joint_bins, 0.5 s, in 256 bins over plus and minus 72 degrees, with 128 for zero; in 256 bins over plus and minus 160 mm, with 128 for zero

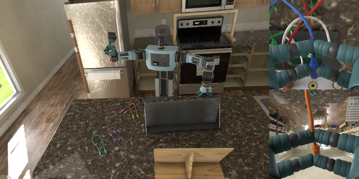R joints 79 68 -17 104 -95 99 103, 479 -364 485, 79 22 -58, -26 96 0, 0, tips 19 -4 108, 19 5 108, -19 4 105, -19 -6 105. L joints 99 62 -92 67 92 -97 -65, 525 467 172, -1 0 -100, -34 94 0, 0, tips 19 4 107, 19 -6 107, -19 -10 106, -19 10 106. Torso joints 764. Base. Camera 1910 434 1146, -78 -32 -54, -33 94 -8

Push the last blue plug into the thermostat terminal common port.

128 128 128 128 128 128 128 1 128 128 128 128 128 128 128 128 128 128 128 128 127 119 128 112 128 126 117 0 128 128 128 128 128 128 128 128 128 128 128 128 128 128 128 128
